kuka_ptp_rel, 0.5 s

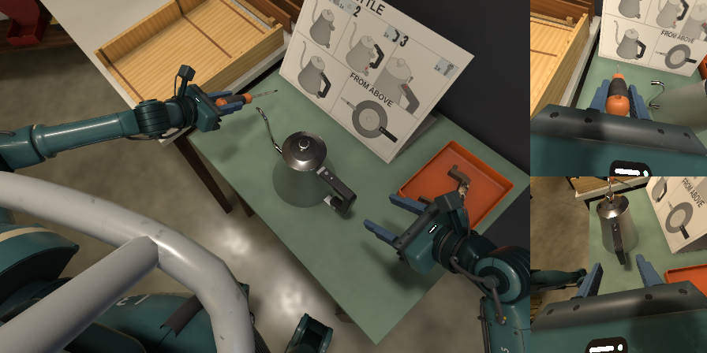R joints 6 43 -6 125 -100 72 -35, 404 -162 190, 31 73 -61, 92 -39 0, 59. L joints 53 65 -75 109 -150 27 47, 551 241 149, 77 -35 -54, -42 -91 -1, 33. Torso joints 405. Base. Camera 181 -96 782, 32 26 -91, 42 -90 -11

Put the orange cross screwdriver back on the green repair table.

R: PTP_REL {A1 0.07, A2 -0.01, A3 -0.06, A4 0.03, A5 -0.06, A6 0.02, A7 0.08}
L: PTP_REL {A1 -27.29, A2 -5.03, A3 22.40, A4 -6.83, A5 -13.88, A6 -11.90, A7 -1.38}
L: GRIP(1.1)
